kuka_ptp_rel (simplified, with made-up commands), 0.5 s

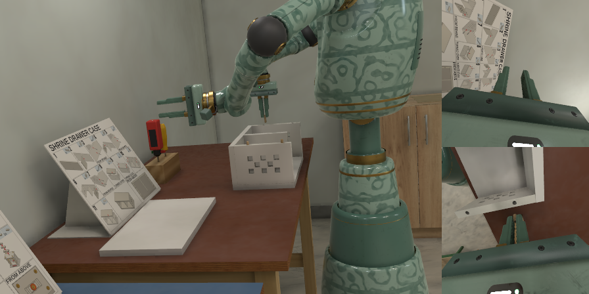R joints 58 45 -84 106 91 -96 -7, 388 -208 984, 0 -1 -100, 99 13 0, 6. L joints 53 63 -97 107 -17 -87 -121, 515 386 1112, 96 27 -1, 1 0 100, 26. Torso joints 507. Base. Camera -166 1721 1297, 35 -91 -21, -93 -34 -11

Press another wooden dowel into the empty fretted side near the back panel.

R: PTP_REL {A1 1.24, A2 -3.36, A3 -0.51, A4 -0.70, A5 1.09, A6 -1.91, A7 3.21}
R: GRIP(0.0)
